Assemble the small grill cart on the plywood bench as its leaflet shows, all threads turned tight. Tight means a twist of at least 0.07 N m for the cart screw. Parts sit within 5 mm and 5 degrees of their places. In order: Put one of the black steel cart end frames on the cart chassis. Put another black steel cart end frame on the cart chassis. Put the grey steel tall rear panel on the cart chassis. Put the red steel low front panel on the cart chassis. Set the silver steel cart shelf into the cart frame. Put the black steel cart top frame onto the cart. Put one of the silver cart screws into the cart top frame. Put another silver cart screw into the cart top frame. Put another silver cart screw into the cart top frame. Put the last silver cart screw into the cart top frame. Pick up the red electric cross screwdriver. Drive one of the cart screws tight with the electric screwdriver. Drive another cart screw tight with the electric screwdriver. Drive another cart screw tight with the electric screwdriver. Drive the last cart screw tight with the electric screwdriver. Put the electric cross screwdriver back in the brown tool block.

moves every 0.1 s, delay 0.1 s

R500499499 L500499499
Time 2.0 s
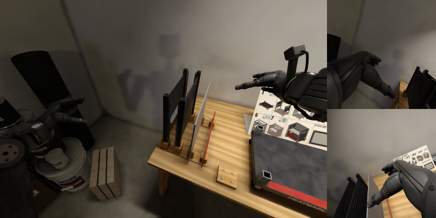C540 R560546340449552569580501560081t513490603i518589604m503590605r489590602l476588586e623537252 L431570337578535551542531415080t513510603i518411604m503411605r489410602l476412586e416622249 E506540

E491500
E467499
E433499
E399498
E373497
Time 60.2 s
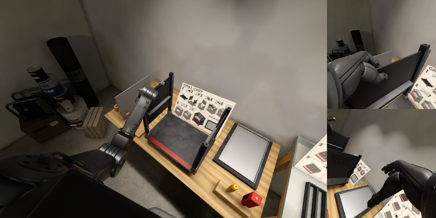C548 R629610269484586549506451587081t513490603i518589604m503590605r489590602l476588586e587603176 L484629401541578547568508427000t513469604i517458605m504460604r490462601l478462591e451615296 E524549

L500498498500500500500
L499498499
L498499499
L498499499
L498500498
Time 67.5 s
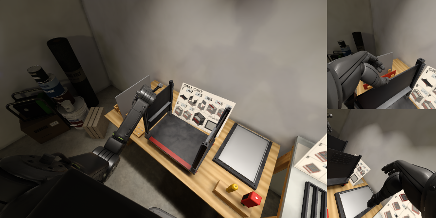C548 R629611270484585549506451587081t513490603i518589604m503590605r489590602l476588586e587603177 L482626396541577550568511428022t513478604i517443605m504443605r489443602l477441592e445616293 E524549

hold
hold
L499500500
hold
L499500500
L499500500
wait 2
B500501499
B502507496
B505517489
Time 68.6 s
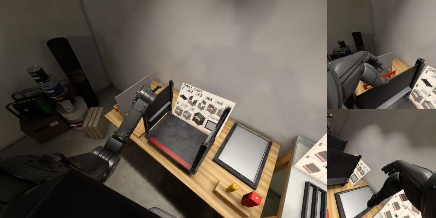C548 R629611270483585549506451587081t513490603i518589604m503590605r489590602l476588586e587603177 L482627397541577550568511428022t513478604i517443605m504443605r489443602l477441592e445616293 E524549

B509530480
B513542472
B516552466
B518559462
B519562459
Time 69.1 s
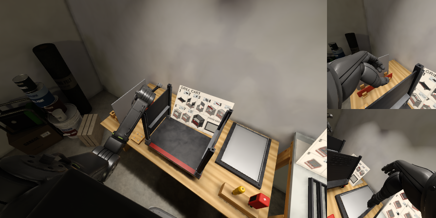C548 R628611270484585549506451587081t513490603i518589604m503590605r489590602l476588586e590603177 L481627397541577550568511428022t513478604i517443605m504443605r489443602l477441592e445616291 E524549

B520562458
B519560460
B517555464
B514547469
B511537475
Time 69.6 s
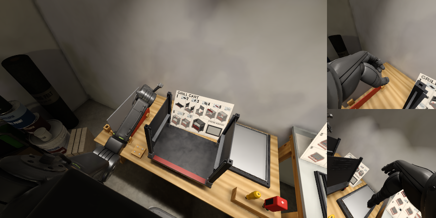C548 R630610270484586549506451587081t513490603i518589604m503590605r489590602l476588586e590603176 L483627397541577549568510428022t513478604i517443605m504443605r489443602l477441592e447616291 E524549

B507525483
B503512492
hold
hold
hold
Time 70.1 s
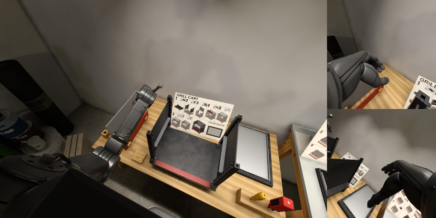C548 R629611270484585549507451587081t513490603i518589604m503590605r489590602l476588586e587603177 L482626396541577550568511428022t513478604i517443605m504443605r489443602l477441592e445616293 E524549

hold
hold
hold
hold
hold
